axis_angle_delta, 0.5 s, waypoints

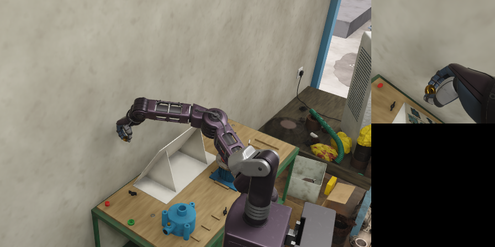R 643 -327 317, -3 -9 -100, 96 -29 -1, 19, tips 13 22 104, 18 54 105, 3 54 106, -11 48 102, -24 50 92. Base. Camera -40 799 1238, 30 -78 -54, -92 -39 5

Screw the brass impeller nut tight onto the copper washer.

position: -0.1 -0.1 0.0; rotation: 0.82 -0.56 -0.13 0.1; gripper: 0.4; thumb: 0.0 1.2 -0.3; index: 0.0 -0.6 -0.2; middle: 0.0 -0.6 -0.2; ring: 0.0 0.1 0.0; little: 0.0 0.0 0.0
base: -0.1 -0.4 -13.6
